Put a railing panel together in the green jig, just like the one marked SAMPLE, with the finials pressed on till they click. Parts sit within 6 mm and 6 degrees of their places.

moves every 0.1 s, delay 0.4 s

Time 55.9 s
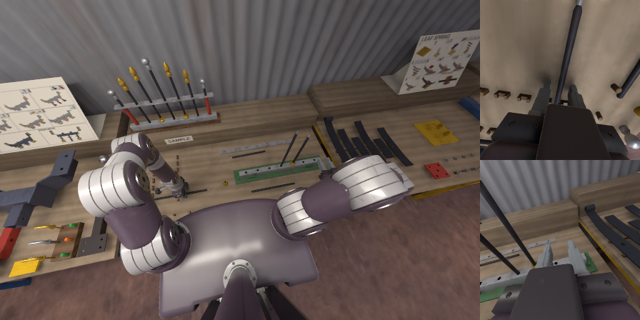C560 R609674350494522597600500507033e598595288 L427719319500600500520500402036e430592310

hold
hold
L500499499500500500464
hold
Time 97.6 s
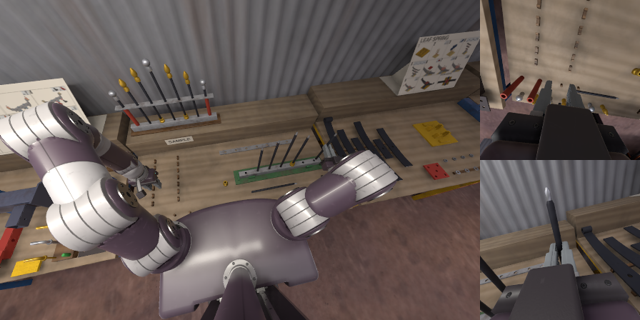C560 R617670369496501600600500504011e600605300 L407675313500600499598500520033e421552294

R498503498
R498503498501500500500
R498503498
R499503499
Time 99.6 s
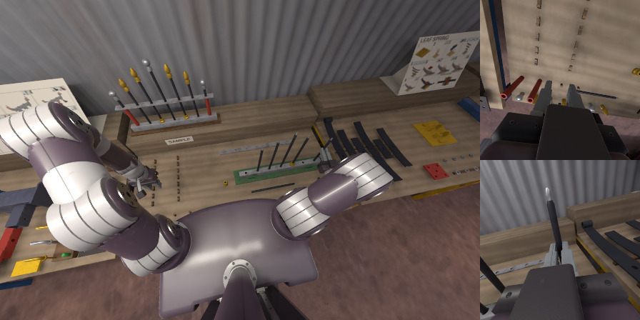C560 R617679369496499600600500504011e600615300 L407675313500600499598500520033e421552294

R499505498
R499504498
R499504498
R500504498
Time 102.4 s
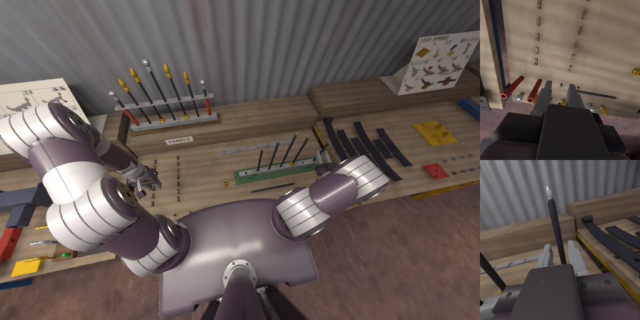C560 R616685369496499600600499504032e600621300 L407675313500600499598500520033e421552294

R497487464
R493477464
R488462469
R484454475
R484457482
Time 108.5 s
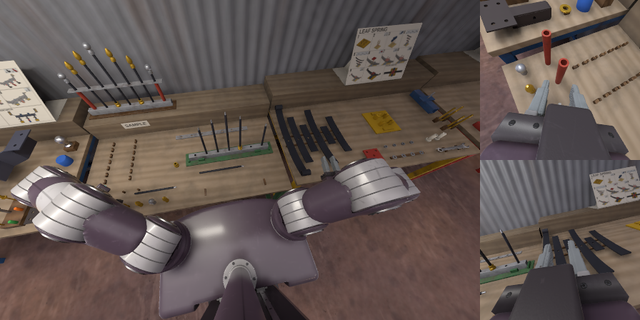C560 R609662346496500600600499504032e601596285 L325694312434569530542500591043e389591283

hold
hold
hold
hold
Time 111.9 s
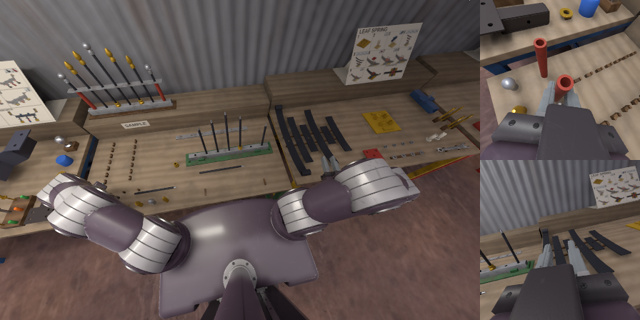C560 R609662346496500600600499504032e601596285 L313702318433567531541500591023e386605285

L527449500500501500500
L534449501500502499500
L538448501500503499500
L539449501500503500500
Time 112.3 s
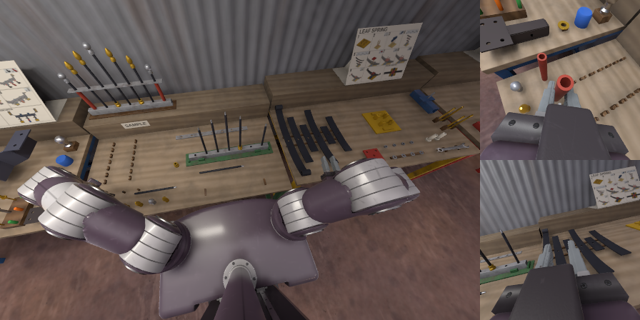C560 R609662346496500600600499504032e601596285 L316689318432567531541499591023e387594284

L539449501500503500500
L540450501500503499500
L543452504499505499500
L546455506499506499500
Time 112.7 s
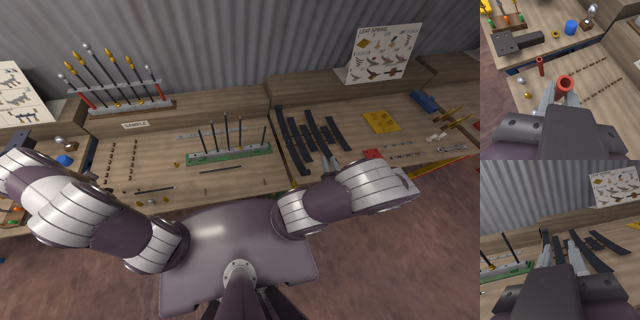C560 R609662346496500600600499504032e601596285 L330667318434567533544499590023e397571283

L550461509500507499500
L553465512500508499500
L556470515500510499500
L558474517500511499500
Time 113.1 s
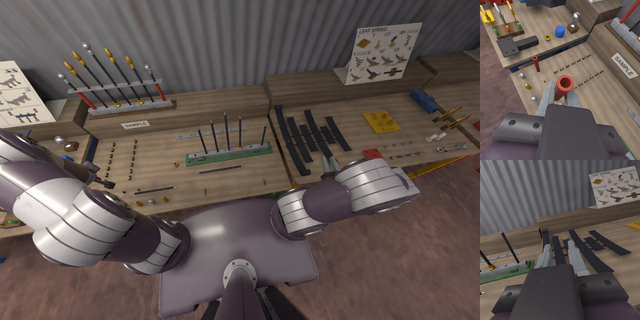C560 R609662346496500600600499504032e601596285 L347647319436568536549500587023e413551279

L560479518500513499500
L561482520500514499500
L562486522500516499500
L563488523500517499500
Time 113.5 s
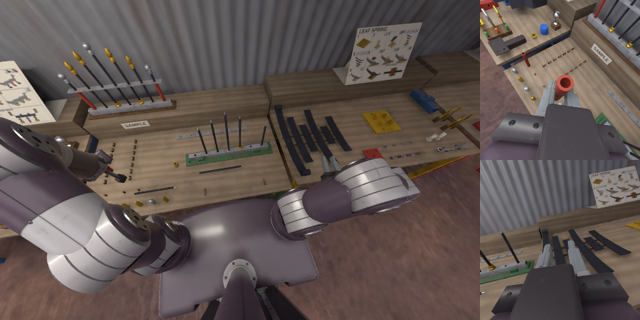C560 R609662346496500600600499504032e600596285 L370633324441568543559500581022e431538272

L563491523500518499500
L564493524500519499500
L564495525501519499500
L564497525501519499500
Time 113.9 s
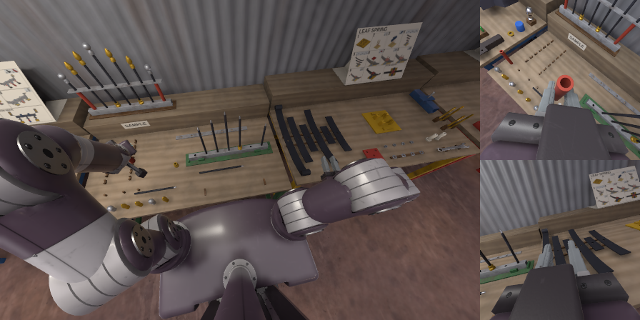C560 R609662346496500600600499504032e600596285 L396626332451569553574500568022e444532266

L565498525500518499500
L565498524500518499500
L564498524501517499500
L564498524501516499500
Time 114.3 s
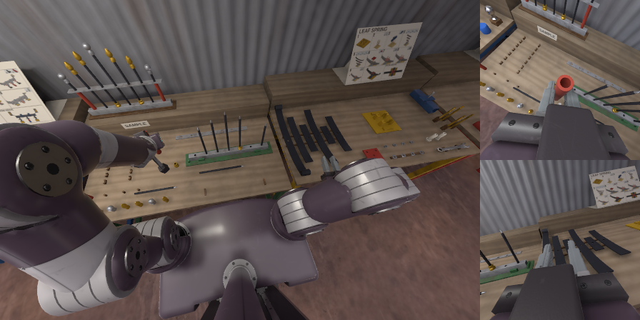C560 R609662346496500600600499504032e600596285 L422624342465569564588500547022e450529263

L564499524501514499500
L564500524501513499500
L562500525501512499500
L562500525501511499500
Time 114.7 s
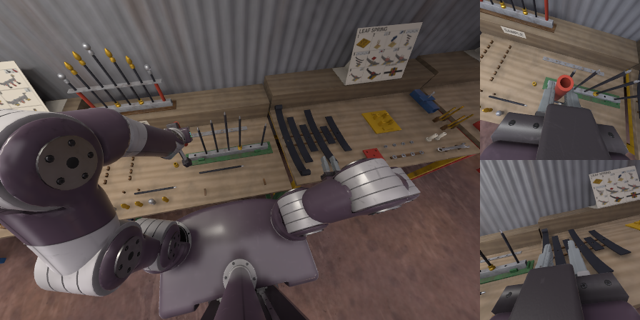C560 R609663346496500600600499504032e600596285 L448624352481569570597501526022e453529269

L561501525501510499500
L561502526501509499500
L560503528501507499500
L559504529501506499500
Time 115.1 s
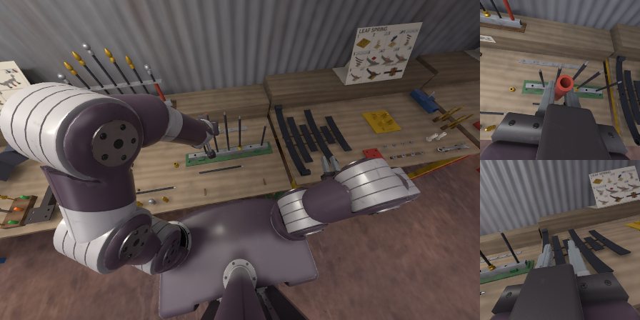C560 R608663346496500600600499504032e600596285 L474624362493568573600500509022e461531278

L557506530501505499500
L556507531501505499500
L555508532502504499500
L552509532502503499500
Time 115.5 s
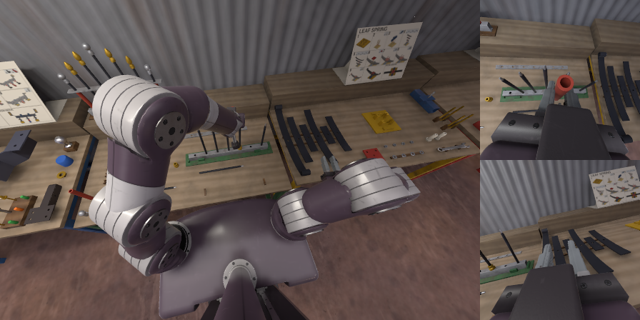C560 R608663346496500600600499504032e600595285 L499626374501568573600500499022e472536289

L548513529
L541516525502502499500
L527519516502502500500
L513519507
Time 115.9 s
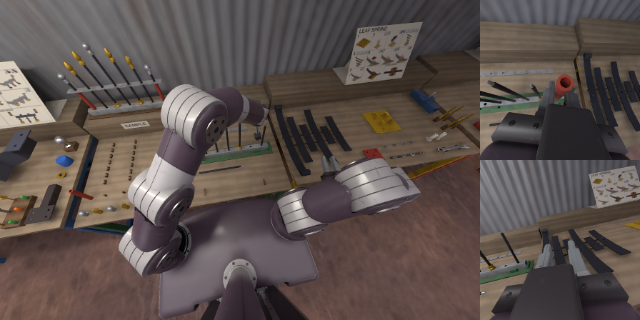C560 R608663346496500600600499504032e600595285 L522631388505568573600500494022e485548299

L504511501501501499500
hold
hold
hold
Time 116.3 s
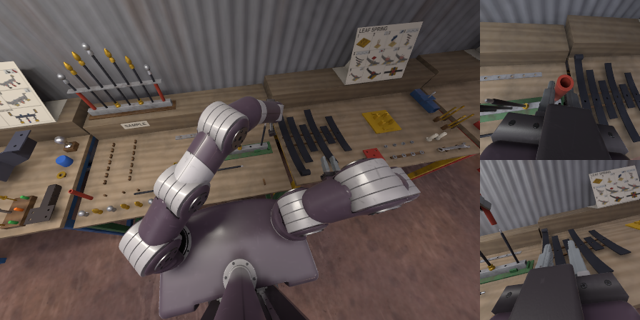C560 R608663346496500600600499504032e599595284 L536639397506567574600500492022e495563307

L500499499
hold
L500501498
L500506498499500500500
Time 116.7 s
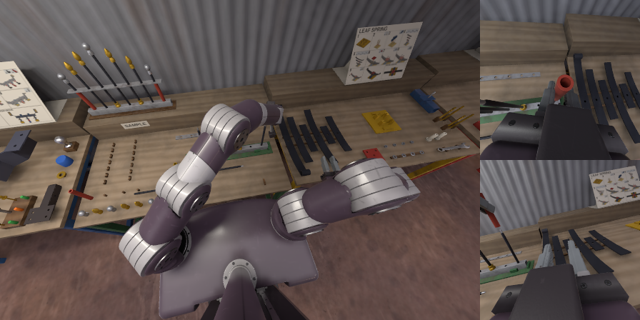C560 R608663346496500600600499504032e600595285 L537641397507567574600500491022e496566308

L500509498
L500511499
L500512499
L499513498
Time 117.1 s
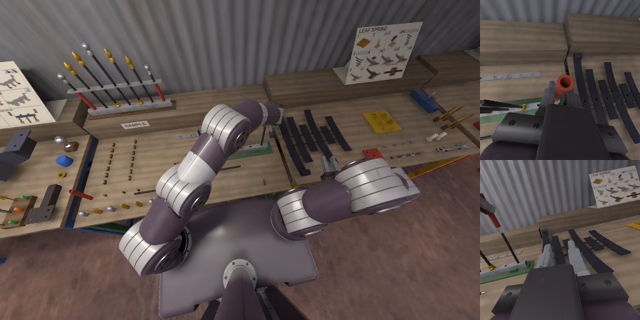C560 R608663346496500600600499504032e600595285 L538642397507567574600500491022e496566308

L499518498
L499526499
L499534499
L499539498
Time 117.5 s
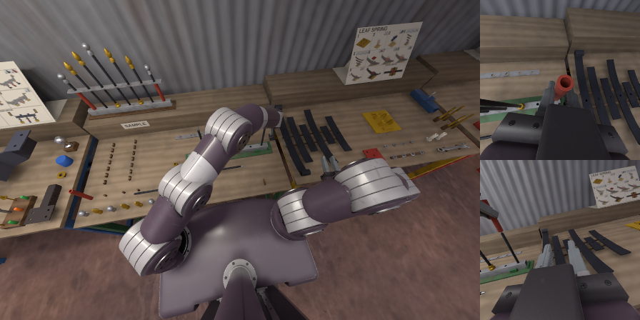C560 R608663346496500600600499504032e600595285 L538647397507568573600500491022e497570309

L499542498
L499543498
L499542498
L499541498
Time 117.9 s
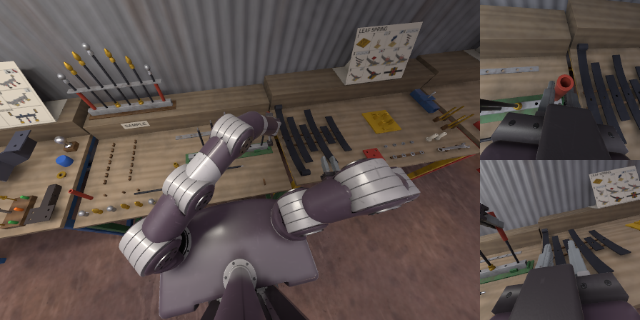C560 R608663346496500600600499504032e600595285 L538660397507568573600500491022e499577311

L499537498
L499530498
L499521498
L499514498
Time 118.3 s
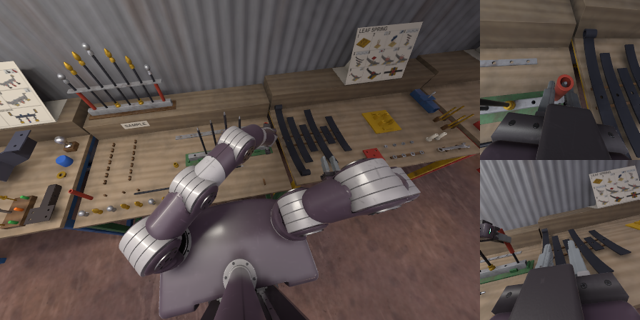C560 R608663346496500600600499504032e600595285 L538678397506568573600500491022e501591314

L499510499
L499508499
L499505499
hold
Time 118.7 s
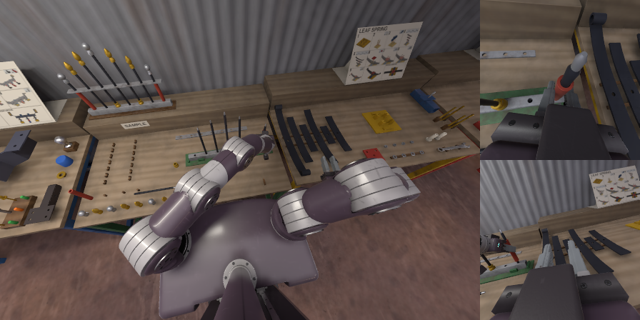C560 R608663346496500600600499504032e600595284 L538691397507567574600500491022e502604315

L499500498
hold
hold
L499499499
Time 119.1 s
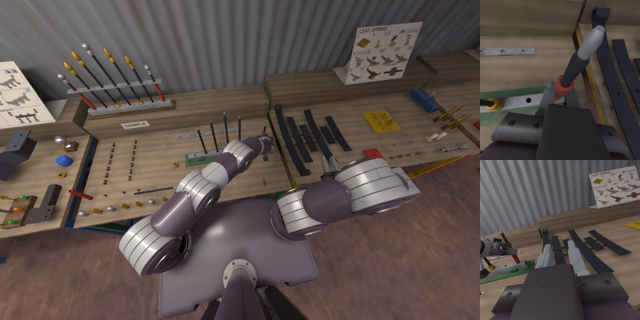C560 R608663346496500600600499504032e600595285 L538694397507567574600500491022e502608315

hold
hold
hold
hold
hold
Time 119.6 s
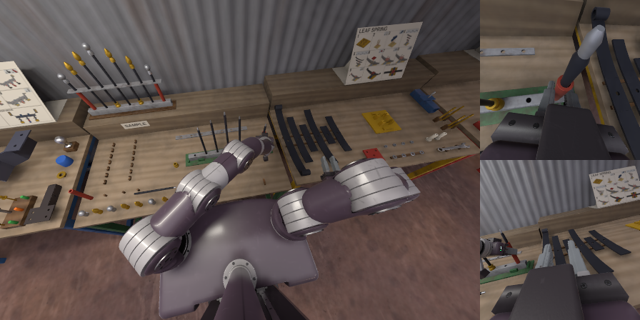C560 R608663346496500600600499504032e600596285 L538694397507567574600500491022e502608315

hold
hold
L499499499500500500515
hold
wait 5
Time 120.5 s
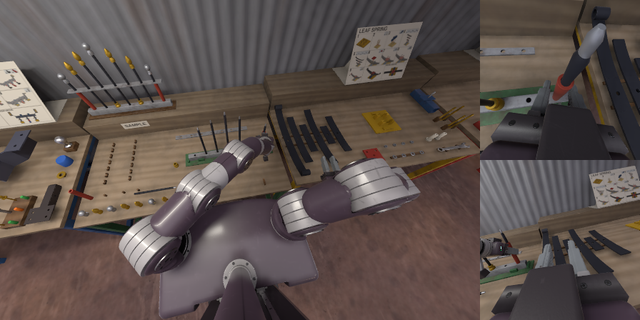C560 R608663346496500600600499504032e600595285 L538694397507567573600500491037e502608315

hold
L498498498
L498498497
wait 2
L499497497
L497491489500501500500
L495484479500502500500
L488479471499504500500
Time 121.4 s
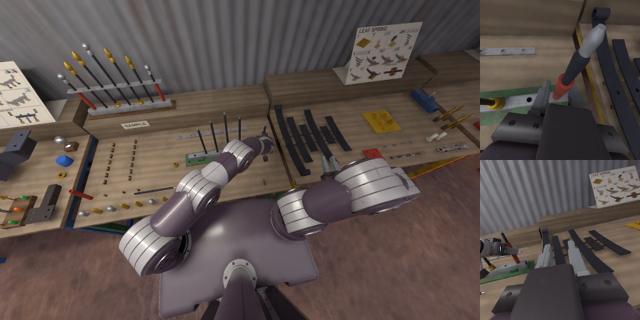C560 R608663346496500600600499504032e600595285 L538694397507567574600500491037e502607315

L479480468497505499500
L466490475496505498500
L454502482495505497503
L445510485494505496500
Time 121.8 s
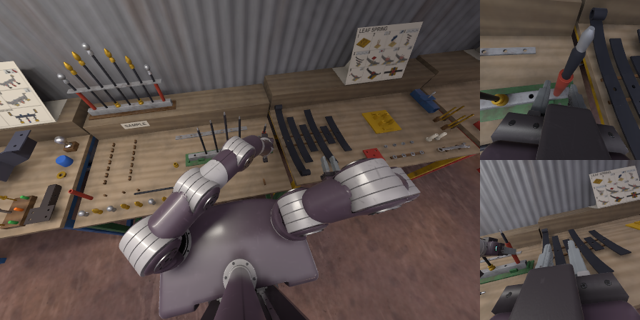C560 R608663346496500600600499504032e600596284 L537690393508567574599500490037e502601313

L439512485494504496500
L436512484496503496500
L436512483
L436511484501499501500
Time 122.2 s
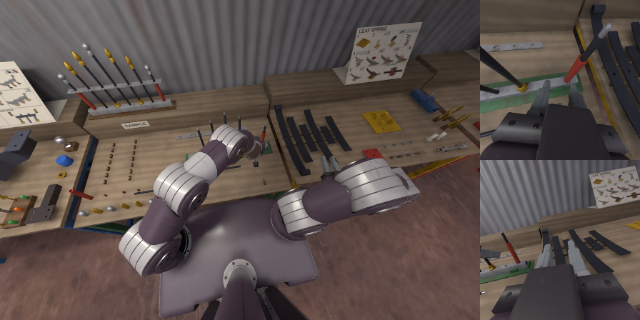C560 R608663346496499600600499504032e600596285 L524686383516570570598496482040e494586313

L435511485503496505503
L434511486503493507500
L433511486502491506500
L432511486502488504500
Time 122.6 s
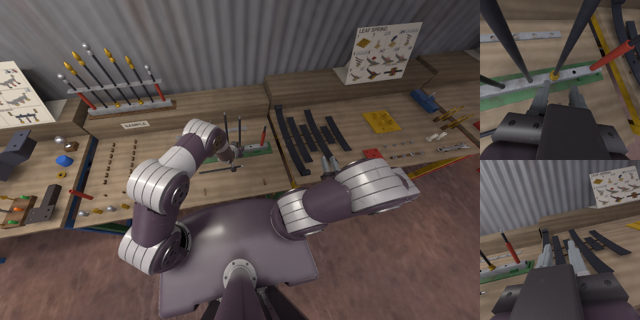C560 R608663346496499600600499504032e600596285 L499691376523573565597489477040e477584315

L432511485502485502500
L432510485502483501500
L432510485501482501503
L432511485501481501500
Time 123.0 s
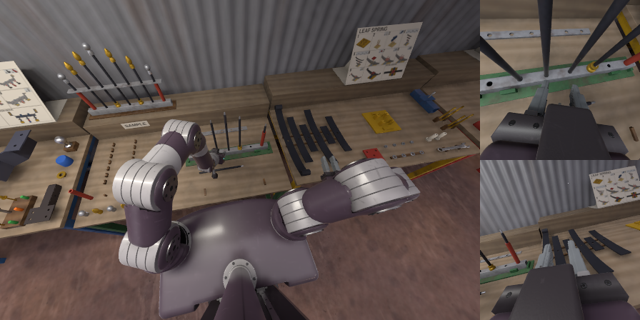C560 R608663346496500600600499504032e600596285 L472695370513572568599497485043e462586317

L433511485502481501500
L433510485502482501500
L437509484501483501500
L449507487500485502500
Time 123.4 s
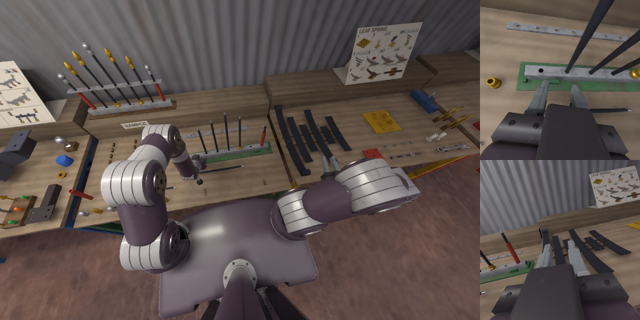C560 R608663346496500600600499504032e600596285 L445700364497570571600498507046e447590317

L464505491500489502503
L481502495
hold
L498499499500499501500
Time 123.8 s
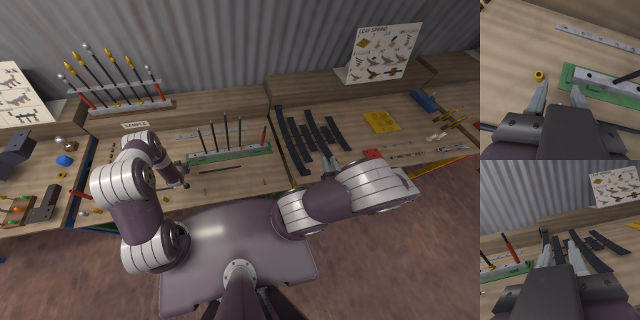C560 R609663346496500600600499504032e600596285 L418704358479569569595498531046e431596315

hold
hold
hold
hold
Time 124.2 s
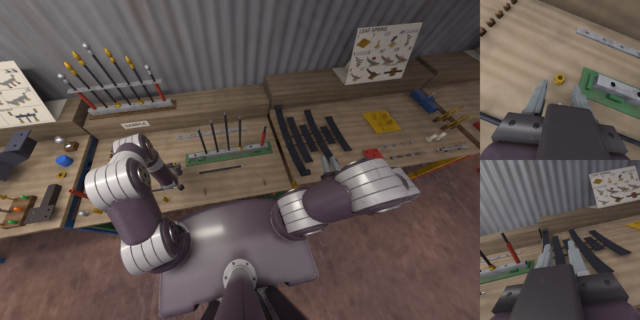C560 R609663346496500600600499504032e600596285 L409706356472569567592499540049e426597313

hold
L500500500
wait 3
L497506507
L494514515
L492520520
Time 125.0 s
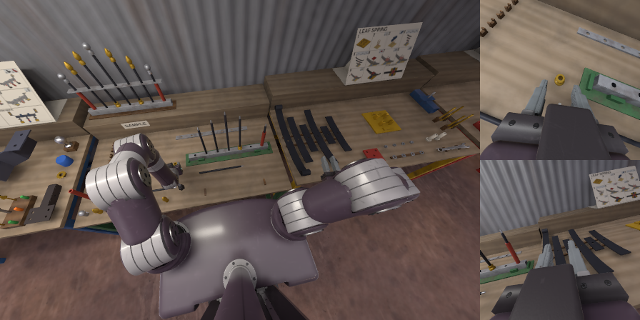C560 R609663346496500600600499504032e600596285 L409706356471568567592500540049e427598314

L491521521
L492518516
L495511510
L498505504
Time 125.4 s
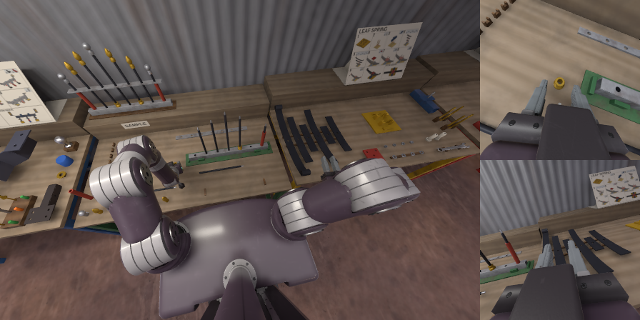C560 R609663346496500600600499504032e600596285 L407710360471568567592500540049e427601315

hold
hold
L499499499500500500460
L499499499500500500460
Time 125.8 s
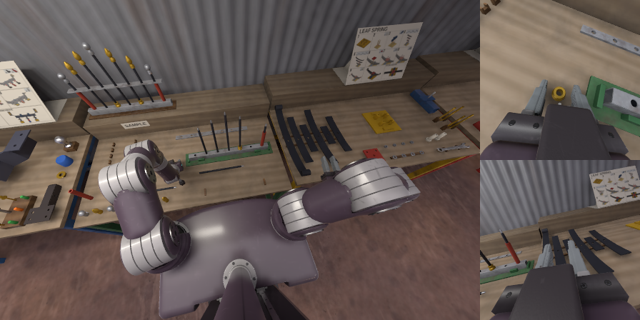C560 R609663346496500600600499504032e601596285 L405717367471568567592500540049e426609316

L499499499500500500460
hold
hold
hold
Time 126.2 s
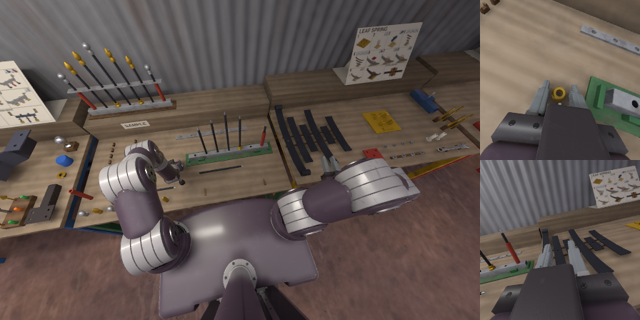C560 R609663346496500600600499504032e600596285 L404717367471568567592500540026e426610316

L500494500
L500489500
L500484499
L500479499
L504470499501501500500
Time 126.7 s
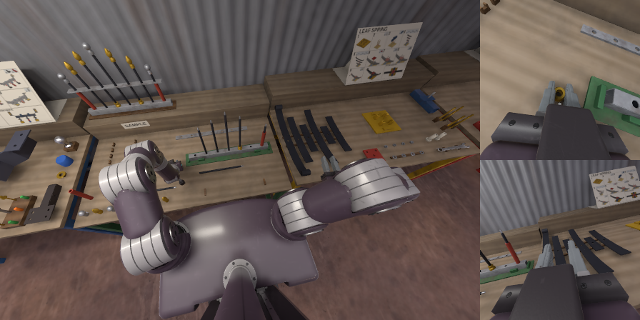C560 R609663346496500600600499504032e600596285 L404717367471569567592500540021e426609316

L509461499500502500500
L518453499500504500500
L526450499500506499500
L531448499500508499500
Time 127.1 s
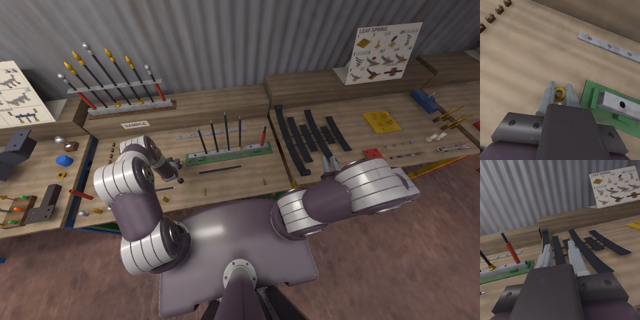C560 R609663346496500600600499504032e600596285 L405709367471568567592500540021e426603316

L533448499500508500500
L534448499500509500500
L535449501500510499500
L536449504500510499500
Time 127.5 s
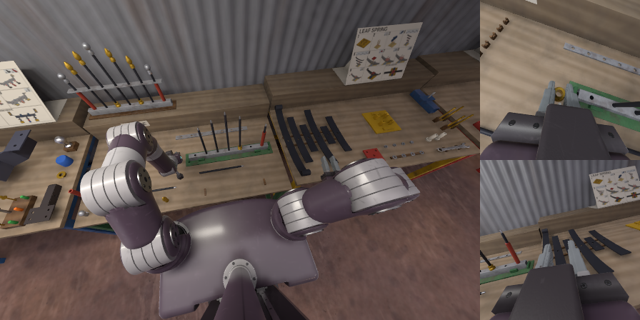C560 R609663346496499600600499504032e600596285 L413690366476569568594500534021e431585314

L538450506500510499500
L539451510500511500500
L539453513500511500500
L540455517500511500500
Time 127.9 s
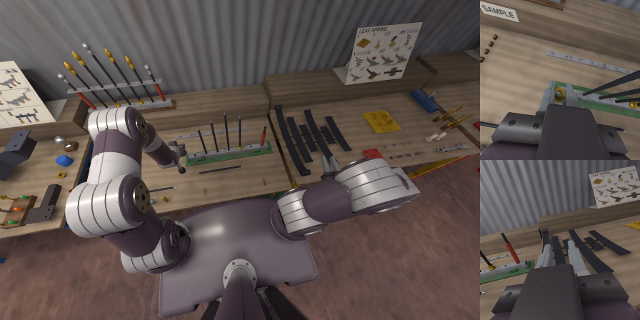C560 R609663346496499600600499504032e600596285 L426671366483569571597500523021e440565307

L541457521500511500500
L542459524500511500500
L541463525500510499500
L537471523501508500500
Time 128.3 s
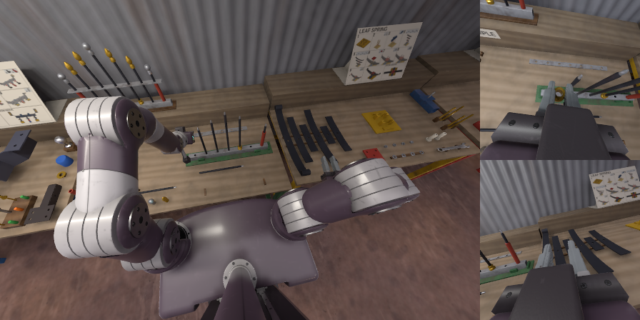C560 R608663346496499600600499504032e600596285 L444648371495569572600500507021e448549297

L530482518501507500500
L520497511501505500500
L509509505
L502509501
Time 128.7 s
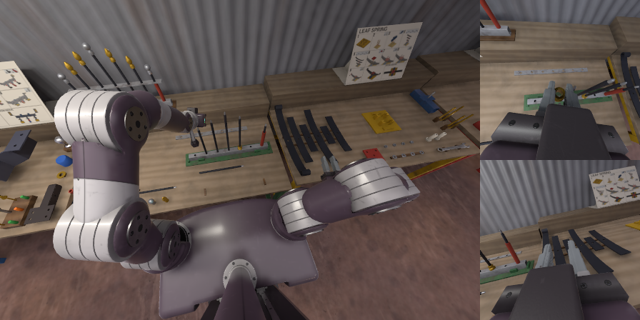C560 R608663346496500600600499504032e600596285 L461632381505569572600500493021e454542292

hold
hold
L499499499
L500500499
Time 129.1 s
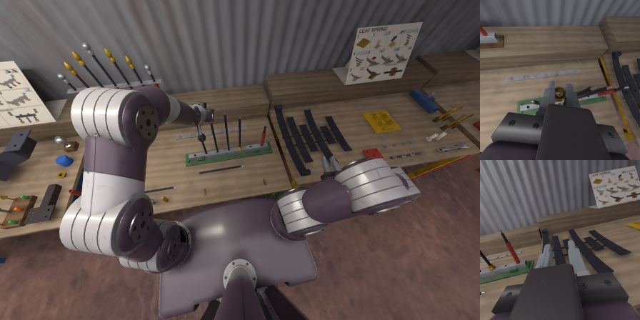C560 R608663346496500600600499504032e600596285 L468633385509569572599501488021e457544294

L502503500
L503507500
L502510500
L501512499
L500513499
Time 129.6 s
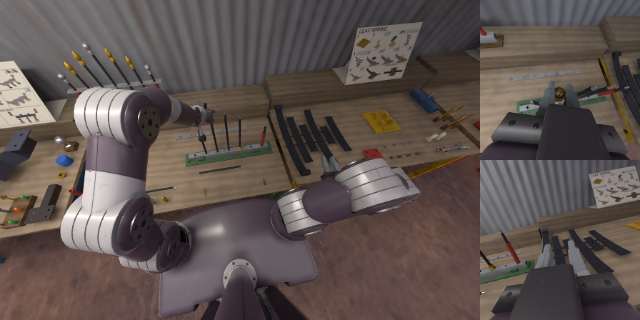C560 R608663346496500600600499504032e600596285 L469633385509569572599501487021e457544295

L499515499
L499523499
L499532499
L499538499
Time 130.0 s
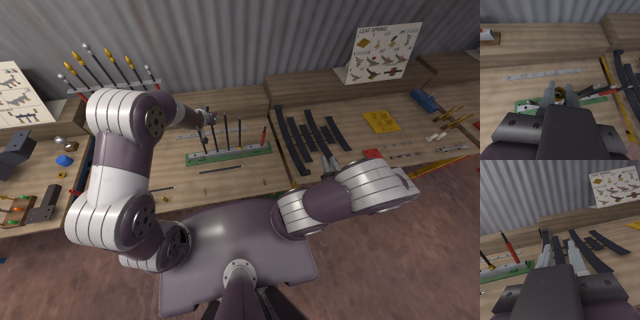C560 R608663346496500600600499504032e600596285 L470638386509569572599501487021e458547297

L499542499
L499543499
L499544498
L499544498
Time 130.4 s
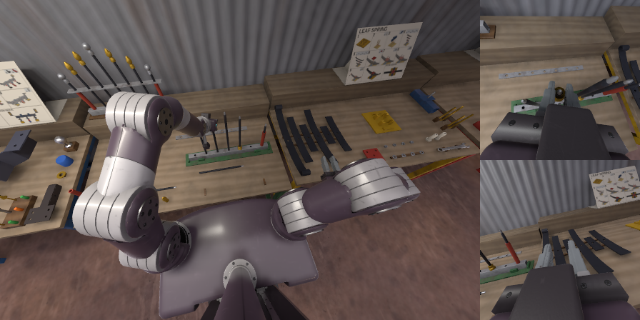C560 R608663346496500600600499504032e600596285 L470649386509569572599501487021e459552303

L499544498
L499543498
L499543498
L499543498
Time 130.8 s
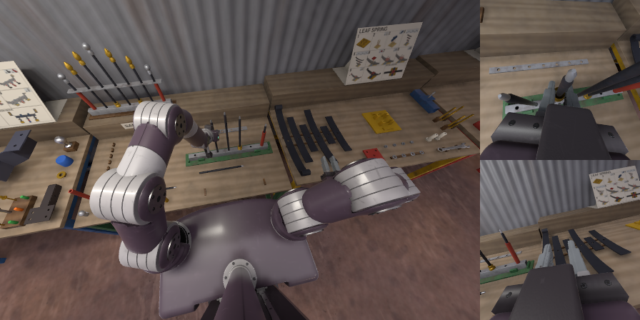C560 R608663346496500600600499504032e600596285 L470668386509569572599501488021e460565311

L499541498
L499535498
L500527499
L500519499
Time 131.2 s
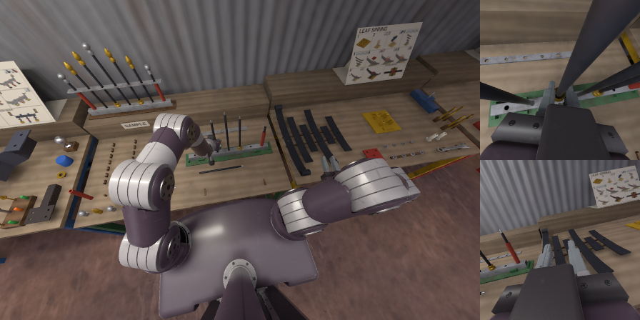C560 R608663346496500600600499504032e600596285 L470687386509569572599501488021e461581318

L500512499
L499508499
L499508498
hold
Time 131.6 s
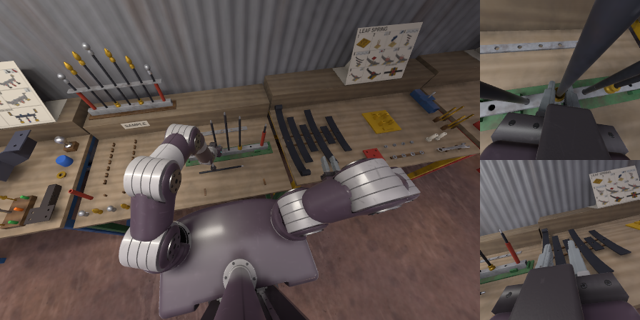C560 R608663346496500600600499504032e600596285 L470700386509569572599501488021e461595322

hold
hold
L499499499500500500500
hold
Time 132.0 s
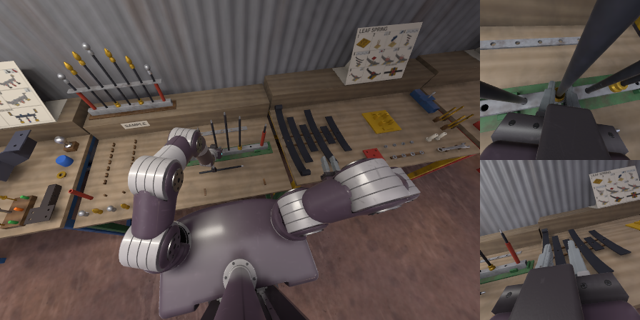C560 R608663346496500600600499504032e600596285 L470705386509568573599501488021e462600322

hold
hold
L500499499500500500520
hold
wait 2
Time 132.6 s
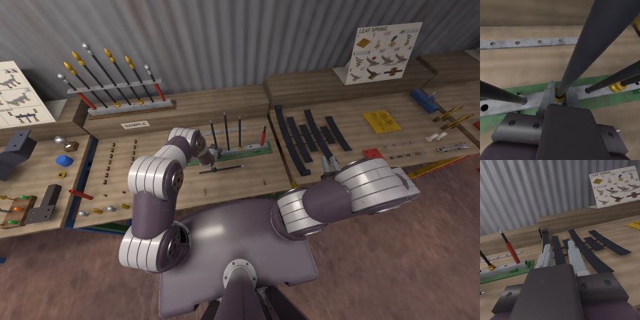C560 R608663346496500600600499504032e600596285 L470705386509568573599500488021e461600322

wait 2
L498492490
L496484480499502501500
L490482472498507508500
L483486468498512515500
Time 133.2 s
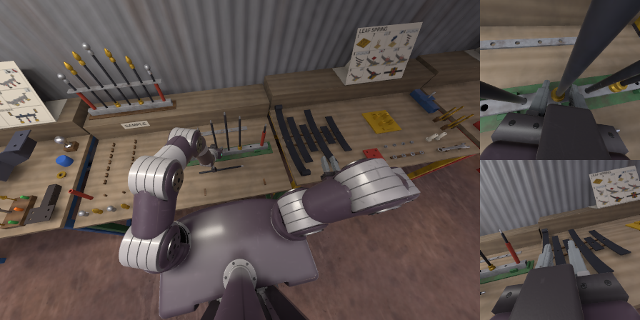C560 R608663346496500600600499504032e600596285 L470705386509568573599501488041e462600322

L476492467497517522500
L473497467495521526500
L472499468494524527500
L471501468493524526500
